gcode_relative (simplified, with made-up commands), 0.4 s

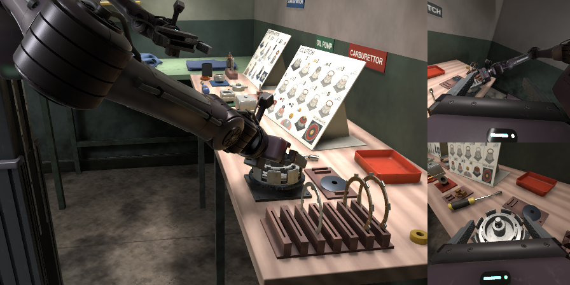R 529 -133 46, 60 59 -53, 70 -71 0, 110. L 344 85 271, 27 -96 -7, -93 -28 25, 110. Base. Camera 284 -906 388, 12 93 -36, 99 -13 -1

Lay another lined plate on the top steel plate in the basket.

T1 G91 G1 X-0.7 Y-0.4 Z3.8
